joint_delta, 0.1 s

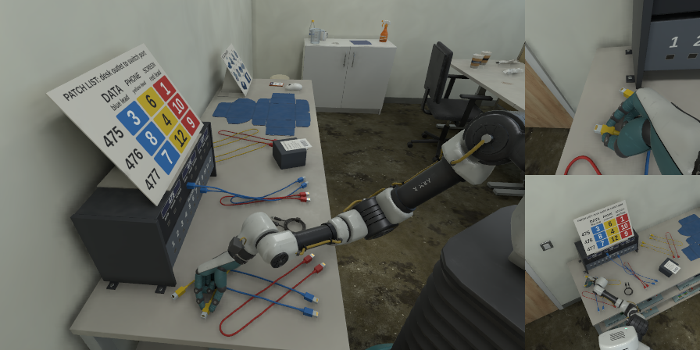R joints 14 26 87 24 -52 62, 575 -385 14, 42 49 -76, 68 -73 -9, 2, tips 15 34 124, 16 57 125, 7 44 70, -9 40 62, -21 39 55. Torso joints 376. Base. Camera 647 26 683, -39 -71 -58, -88 48 0

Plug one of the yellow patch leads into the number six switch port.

R499500503500497501498t503523491i503479491m500500497r500500497l500500499 B500500500
